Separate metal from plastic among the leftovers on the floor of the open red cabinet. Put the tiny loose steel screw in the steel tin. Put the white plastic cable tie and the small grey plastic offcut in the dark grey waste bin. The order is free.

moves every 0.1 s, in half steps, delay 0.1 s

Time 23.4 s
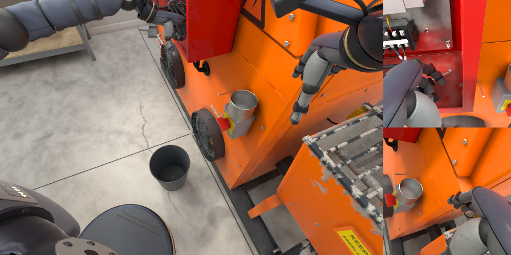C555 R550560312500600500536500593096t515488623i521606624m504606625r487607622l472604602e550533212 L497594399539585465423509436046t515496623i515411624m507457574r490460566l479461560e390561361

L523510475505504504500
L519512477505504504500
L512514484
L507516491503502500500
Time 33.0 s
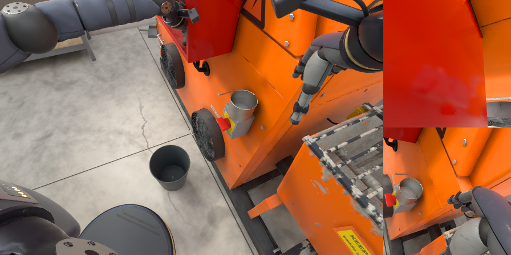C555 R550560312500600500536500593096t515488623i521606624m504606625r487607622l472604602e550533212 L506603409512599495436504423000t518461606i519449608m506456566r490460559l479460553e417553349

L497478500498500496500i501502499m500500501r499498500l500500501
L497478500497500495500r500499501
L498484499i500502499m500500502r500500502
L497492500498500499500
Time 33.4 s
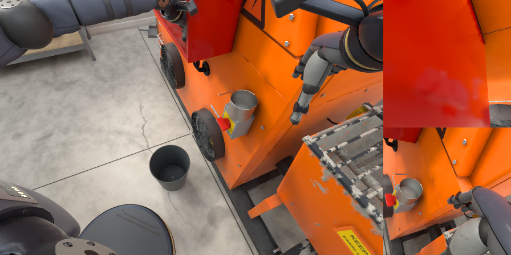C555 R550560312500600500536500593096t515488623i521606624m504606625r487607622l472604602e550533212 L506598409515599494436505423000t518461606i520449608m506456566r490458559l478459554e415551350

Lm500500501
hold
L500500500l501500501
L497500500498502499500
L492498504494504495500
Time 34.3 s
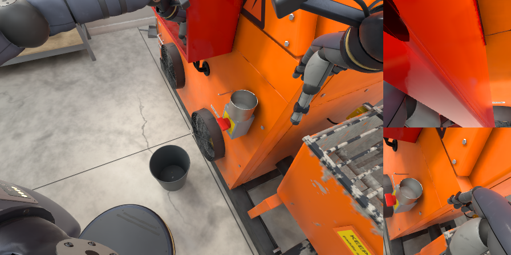C555 R550560312500600500536500593096t515488623i521606624m504606625r487607622l472604602e550533212 L503597409520597487433504426000t518461606i519449608m506456567r490459560l479460555e411552353

L492498504495504493500
hold
hold
hold
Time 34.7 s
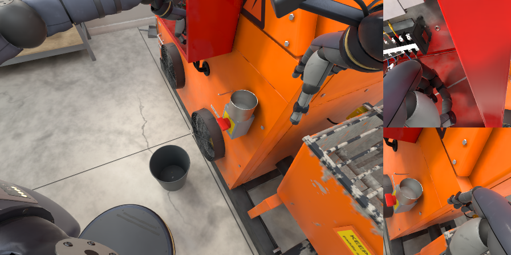C555 R550560312500600500536500593096t515488623i521606624m504606625r487607622l472604602e550533212 L502597410524596483431504427000t518461606i519449608m506456567r490459560l479460555e408554354

L486494499497502498500t500499500i500501500
L470488499495504493500t499500500i500501500
L456482501492506491500t500504500i499494500m500500501r500500501l500500501
L452480500489506491500t500512500i499486499m500500502r500500502l500501502
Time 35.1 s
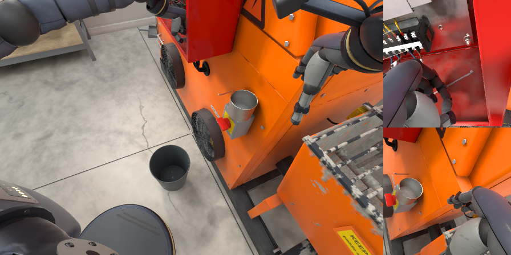C555 R550560312500600500536500593096t515488623i521606624m504606625r487607622l472604602e550533212 L498595410527594480430505429000t517461606i519448608m506456567r490459560l479460555e403554356

L457482499491504493500t499519501i498481499m500499504l500501503
L470486499494504495500t499513501i498484500r500500502
L483492499495504496500t499508501m500500504r500500502l500500502
Lt500502499m500501503r500500502l500500502
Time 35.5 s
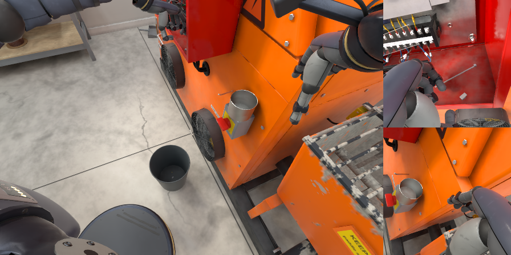C555 R550560312500600500536500593096t515488623i521606624m504606625r487607622l472604602e550533212 L489591410530592474428504431021t516478607i517429608m506456571r490459563l478461558e392554360

L500500500500500500500t500501499r500500502
hold
Lr500501501
L501498498502498501500t500503501i500496500r500501501
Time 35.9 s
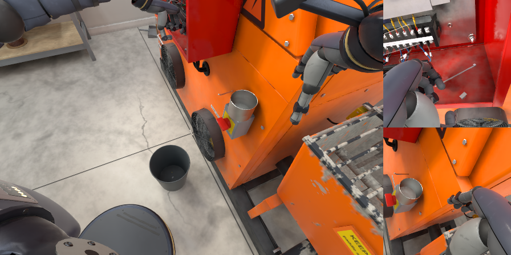C555 R550560312500600500536500593096t515488623i521606624m504606625r487607622l472604602e550533212 L489591410531591473428504431022t516479606i517427608m506457574r490459565l478461559e391554361

L504502488506486502500t499510509i499487511
L506506477511476506500t499514515i499484516
L508508468514470508500t499512514i499489513
L511508468514470508500
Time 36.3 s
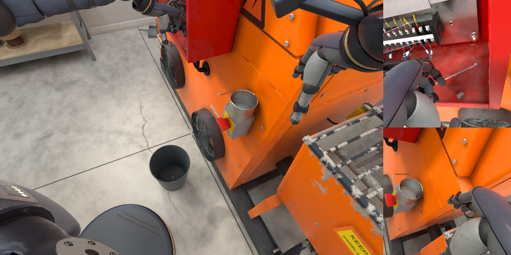C555 R550560312500600500536500593096t515488623i521606624m504606625r487607622l472604602e550533212 L490592407530594482437506423041t516491618i515412621m506457574r490460566l478461560e388552361

L512510469511472509500t500502503
L510512475509476507500
L508514481506482505500t500501500
L505514484503486505500t500502500
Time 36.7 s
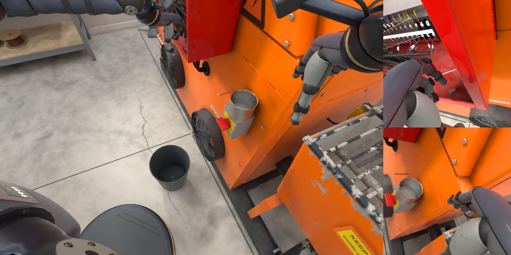C555 R550560312500600500536500593096t515488623i521606624m504606625r487607622l472604602e550533212 L492595401527596496452510413045t515494623i515411624m506457574r490460566l478461560e389544360

L503516487502490504500
L502516491502494501500
L501514496502496501500
L501510498
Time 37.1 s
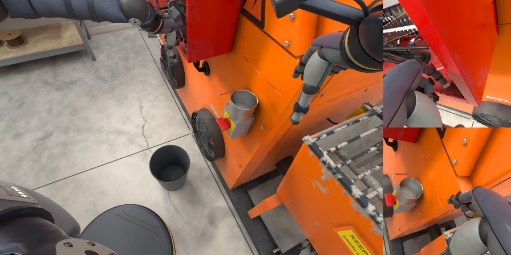C555 R550560312500600500536500593096t515488623i521606624m504606625r487607622l472604602e550533212 L493598399525597499458510410047t515496623i515411624m506457574r490460566l478461560e391544360

L500508500
hold
hold
hold
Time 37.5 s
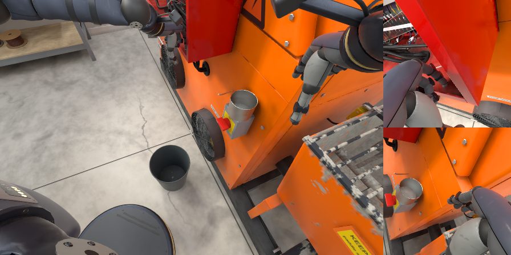C555 R550560312500600500536500593096t515488623i521606624m504606625r487607622l472604602e550533212 L493599399525597500458510410047t515496623i515411624m506457574r490460566l478461560e392544360

hold
hold
hold
hold
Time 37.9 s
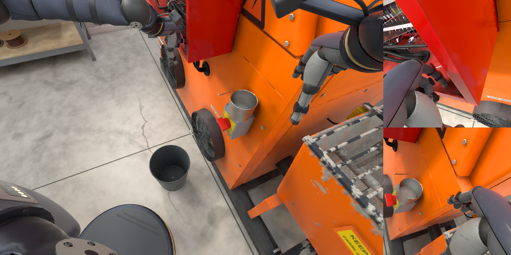C555 R550560312500600500536500593096t515488623i521606624m504606625r487607622l472604602e550533212 L493599399525597500458510410047t515496623i515411624m506457574r490460566l478461560e392544360

L500502500
L500504500i500500501
L503504500500504500500
L504502501498510499500
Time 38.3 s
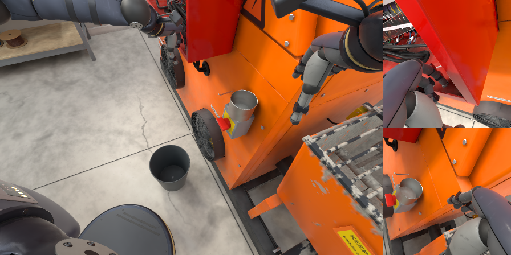C555 R550560312500600500536500593096t515488623i521606624m504606625r487607622l472604602e550533212 L493600399525597500458511410047t515496623i515411624m506457574r490460566l478461560e392544360

L508502503498514499500
L509502505498518499500
L511502506497522498500
L512502507497522498500
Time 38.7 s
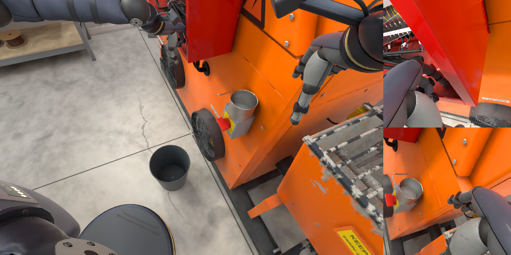C555 R550560312500600500536500593096t515488623i521606624m504606625r487607622l472604602e550533212 L495600399526597496448511415048t515496623i515410625m506457574r490460566l478461560e392546360

L512504507497522498500
L513504506497524498500i500501499
L512504504497520498500
L509504505498516499500i500501499
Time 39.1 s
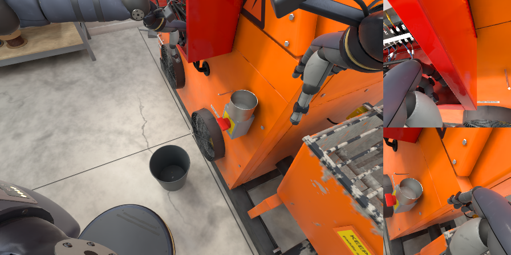C555 R550560312500600500536500593096t515488623i521606624m504606625r487607622l472604602e550533212 L498600400527596490435510425047t515496623i515410624m506457574r490460566l478461560e393550360

L508502503498512499500
L503500502498508499500
L502496501498504499500
L499490502497502498500i499501501
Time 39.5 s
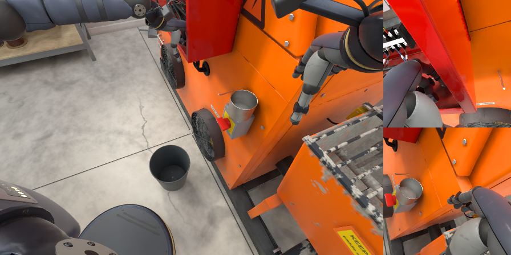C555 R550560312500600500536500593096t515488623i521606624m504606625r487607622l472604602e550533212 L499600401527595487429511430047t516496623i515411623m506457574r490460566l478461560e394553360

L495484506492500494500
L490480513487500490500
L486480514489500488500i501500500
L487482513490500490500
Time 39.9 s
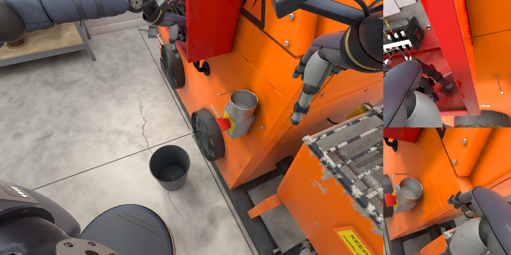C555 R550560312500600500536500593096t515488623i521606624m504606625r487607622l472604602e550533212 L498596402532593481429510430047t516496623i514411624m506457574r490460566l478461560e393554360

L494490508492500494500
L498496503497500498500i500499500
hold
hold
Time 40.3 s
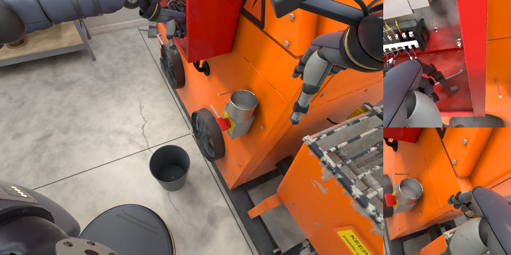C555 R550560312500600500536500593096t515488623i521606624m504606625r487607622l472604602e550533212 L497594404535591477430510430047t515496623i515411624m506457574r490460566l478461560e391555361

L500502500t500498498i500503495
L502502501t500492492i501512483
L503502502t501488484
L505500504500498503500t501489486i501510490
L505502504t501490491i501510498
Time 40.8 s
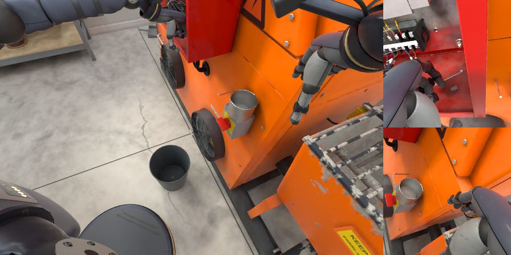C555 R550560312500600500536500593096t515488623i521606624m504606625r487607622l472604602e550533212 L497594404535591477430510429033t516488615i516422610m506457574r490460566l478461560e392555360

L506502505500498503500t500491497i501512500
L508502506500498503500t501488499i501505500
L508500509500496503500i501505500
L509502507500496503500
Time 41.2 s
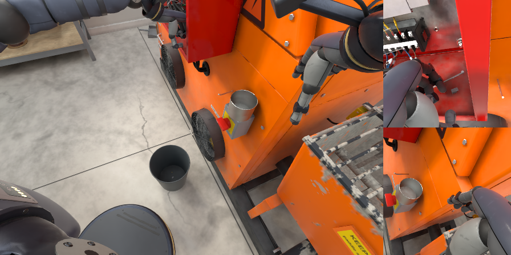C555 R550560312500600500536500593096t515488623i521606624m504606625r487607622l472604602e550533212 L498595405534592478431508428016t517476607i517433608m506457574r490460566l478461560e395555359

L508504509502496504500t500502500i500503499
L508504509501496506500t499504499i500505498m500500499r500500498l501500499
L511504509501496506500t500499500i500501500m500500501r500499500l501500500
L511506509t500500499i500501500m500500501r500499500
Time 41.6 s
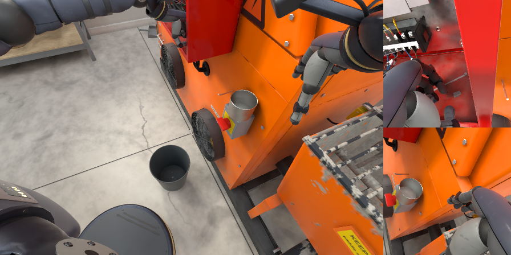C555 R550560312500600500536500593096t515488623i521606624m504606625r487607622l472604602e550533212 L500596407531593479433506426011t517473606i518437607m506457574r490460566l478461559e400554358

L510506510500496503500t500496499i500503499m500500498r500500498l500500498
L510506510499496504500t500501500i500501500m500499500r500500501l500501500
L509504507502496504500t500498500i500502499m500500499r500500499l500500499
L505504504t500499501i499498501m500500502r500500502l500500501
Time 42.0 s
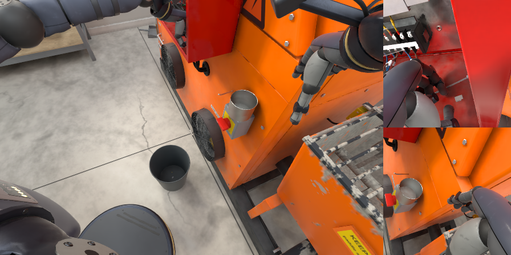C555 R550560312500600500536500593096t515488623i521606624m504606625r487607622l472604602e550533212 L503597409529593480434504425007t517470605i518439607m506457572r490460564l479461558e407554355

Lr500500501l500500501
hold
Li500499500
hold
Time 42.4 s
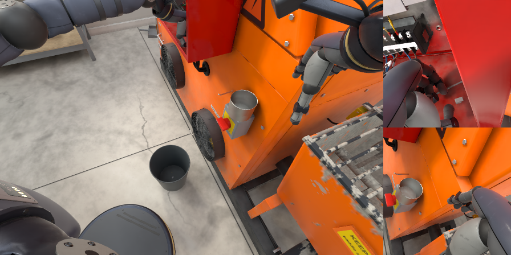C555 R550560312500600500536500593096t515488623i521606624m504606625r487607622l472604602e550533212 L503598410529594481435504424007t517469606i518437608m506457574r490460566l479461559e408554354

L504500498502500504500
L505502497505500507500
L509504495507500508500
L509506495507500511500
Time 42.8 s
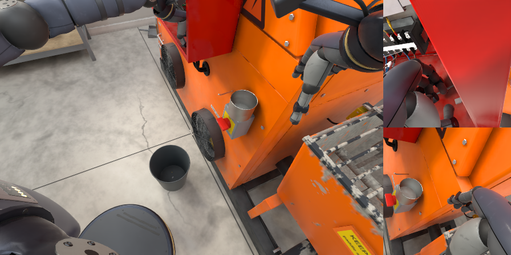C555 R550560312500600500536500593096t515488623i521606624m504606625r487607622l472604602e550533212 L504598410526595483435504424007t517469606i518437608m506457574r490460566l479461560e410554353

L509508495508498512500
L509510495508498512500
L508514496508498512500
L508516496507500511500
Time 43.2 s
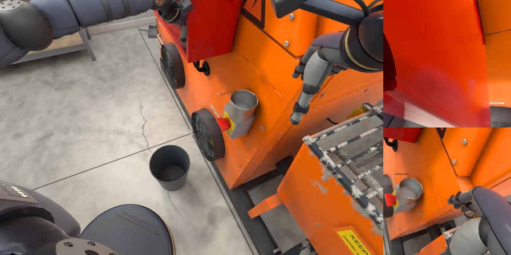C555 R550560312500600500536500593096t515488623i521606624m504606625r487607622l472604602e550533212 L506600409518598488435503424007t517469606i518437608m506457574r490460566l479461560e415553350

L505518497505500507500
L503516500
L500510500502500501500
hold
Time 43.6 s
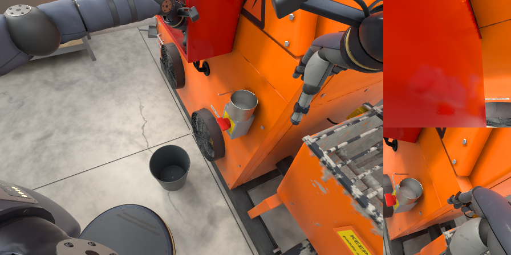C555 R550560312500600500536500593096t515488623i521606624m504606625r487607622l472604602e550533212 L507603408513599492436503424007t517469606i518437608m506457574r490460566l479461560e419554348

hold
hold
Lt500496501i500505500
hold
Li500505500
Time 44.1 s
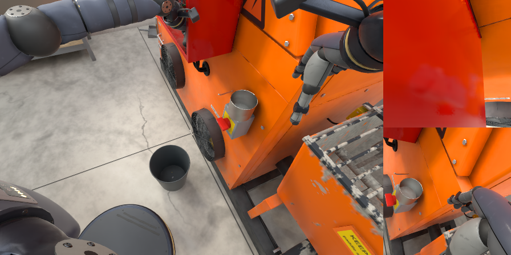C555 R550560311500600500536500593096t515488623i521606624m504606625r487607622l472604602e550533212 L507603408513599493436503424004t517467606i518439608m506457574r490460566l479461560e419554347

L500502503t500498500i501505500
Li501505500
Lt500498500i501505500
Lt500502501i500501500
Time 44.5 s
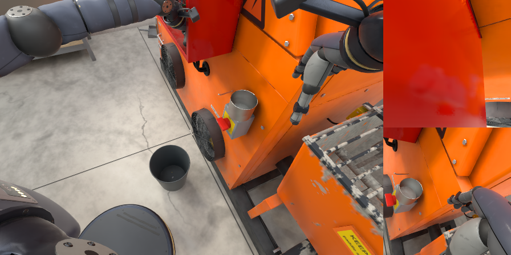C555 R550560312500600500536500593096t515488623i521606624m504606625r487607622l472604602e550533212 L507603409513599493436503424000t517464606i519444608m506457574r490460566l479461560e419554347

L498502499t500500499i500502498m500500499r500500499l500500499
Lt500499498m500500497r500500497l501500497
Lt501497498i501504498
Lt501497499m500500497r500500497
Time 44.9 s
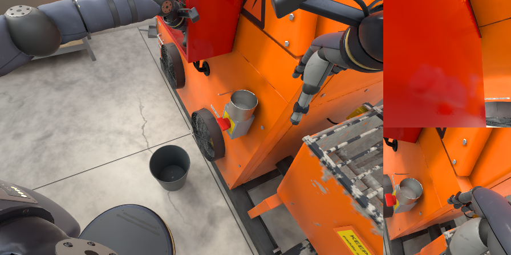C555 R550560312500600500536500593096t515488623i521606624m504606625r487607622l472604602e550533212 L507604408513599493436503424000t517465605i519446607m506457572r490460564l479461558e419554348

L500500500m500500497r500500497l500500497
L500500500m500500497
Li500502499m500500497r500500497l500499498
hold
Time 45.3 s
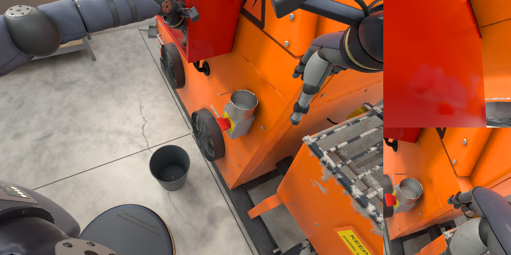C555 R550560312500600500536500593096t515488623i521606624m504606625r487607622l472604602e550533212 L507603408513599493436503424000t518465605i520446607m506457569r490460561l479461555e419554347

L500498500i500502500m500500497r500499498l500499499
L499494502
L499488502
L497482500500500497500m500499499r499499499l500499499
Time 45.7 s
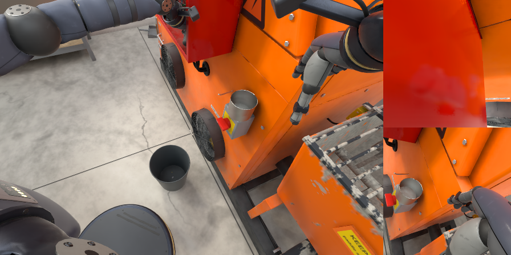C555 R550560312500600500536500593096t515488623i521606624m504606625r487607622l472604602e550533212 L507603409513599492436502424000t518464606i519446608m506457566r490459559l479460554e419554347

L496478499498500496500t500498499i500501499m500499500l500499500
L493478499498498496500m500500501r500500501
L493484499m500500502l501500501
L496492499498500499500l501501501
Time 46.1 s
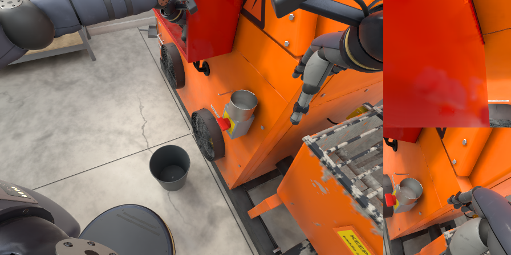C555 R550560312500600500536500593096t515488623i521606624m504606625r487607622l472604602e550533212 L506598408515598492436503423000t518464606i519446608m506456566r490459559l478459553e416551350

hold
hold
hold
L493500502498502496500
L486498504493506492500
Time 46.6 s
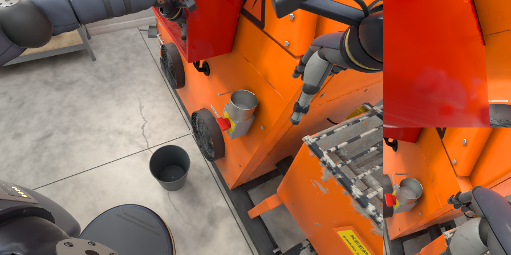C555 R550560312500600500536500593096t515488623i521606624m504606625r487607622l472604602e550533212 L505598408516598491436503423000t518464606i519446608m506456567r490459560l479460554e415551350

L481496505490508490500
L479496504489508488500
L482494503490506490500
L488494503493504492500
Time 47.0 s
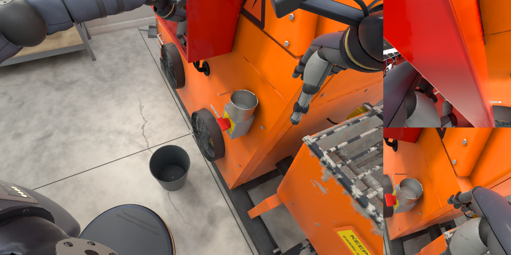C555 R550560312500600500536500593096t515488623i521606624m504606625r487607622l472604602e550533212 L502597409522596484433503426000t518464606i519446608m506456567r490459560l479460554e409552354

hold
L498500499
hold
hold
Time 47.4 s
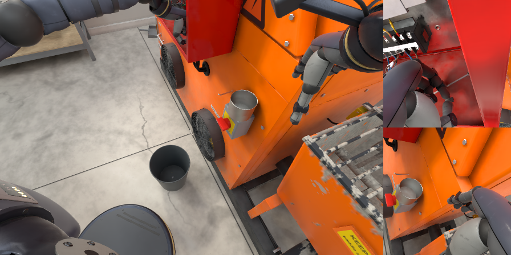C555 R550560312500600500536500593096t515488623i521606624m504606625r487607622l472604602e550533212 L501596409525595481431503427000t518464606i519446608m506456567r490459560l479460554e406553355

L488494493502500501500
L475488480503500502500
L461486469505500507500
L450492457507498508500
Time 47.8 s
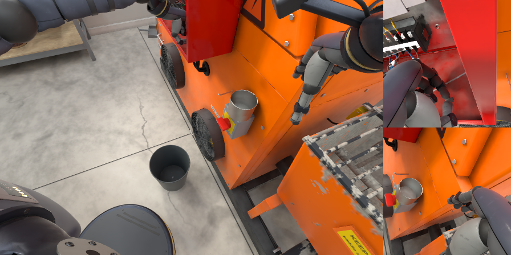C555 R551560312500600500536500593096t515488623i521606624m504606625r487607622l472604602e550533212 L498595407524595482431503427000t518464606i519446608m506456567r490459560l479460554e400552357

L440510447507498508500
L438530440505500509500
L445554441504500511500t500497499i500502499m500500501
L456576449503500510500i500503499
